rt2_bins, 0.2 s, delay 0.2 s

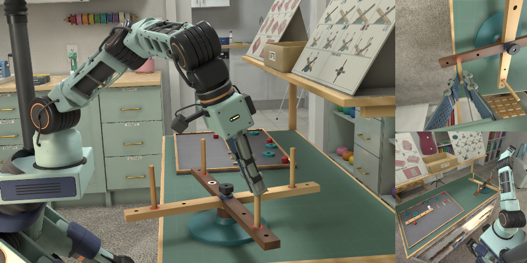R 498 -499 909, 37 11 -92, -23 97 2, 10. Base. Camera 336 -1324 1204, 7 97 -22, 100 -8 -4

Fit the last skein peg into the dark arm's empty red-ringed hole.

0 128 128 128 128 128 128 204 128 128 128
